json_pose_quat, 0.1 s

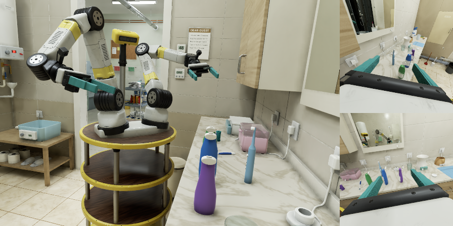R 480 -300 341, 74 63 -23, 66 -74 11, 96. L 344 280 396, 90 -27 -35, -34 -93 -15, 110. Camera 1190 -503 408, -82 54 -19, 55 84 5
{"right": {"position": [0.480, -0.300, 0.341], "rotation": [0.181, -0.721, -0.309, -0.593], "gripper": 0.096}, "left": {"position": [0.344, 0.280, 0.396], "rotation": [0.036, 0.801, -0.185, 0.569], "gripper": 0.110}}

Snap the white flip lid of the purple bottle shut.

{"right": {"position": [0.497, -0.290, 0.327], "rotation": [0.181, -0.728, -0.309, -0.585], "gripper": 0.090}, "left": {"position": [0.378, 0.251, 0.390], "rotation": [0.022, 0.795, -0.242, 0.555], "gripper": 0.070}}
